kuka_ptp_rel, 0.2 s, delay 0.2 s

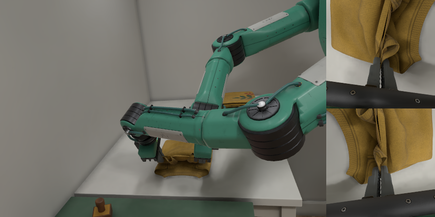R joints 75 -13 -105 62 -111 102 81, 555 95 823, 11 -52 -85, -6 -86 51, 3. L joints 61 23 -69 62 93 -74 -155, 691 80 822, -12 -52 -85, 6 85 -53, 4. Torso joints 660. Base. Camera 507 901 1259, 18 -94 -31, -98 -14 -12

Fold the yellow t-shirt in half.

R: PTP_REL {A1 0.14, A2 0.21, A3 0.05, A4 0.38, A5 -0.03, A6 -0.07, A7 -0.04}
R: GRIP(26.0)
L: PTP_REL {A1 0.09, A2 0.06, A3 0.12, A4 0.10, A5 0.17, A6 -0.25, A7 0.23}
L: GRIP(25.7)
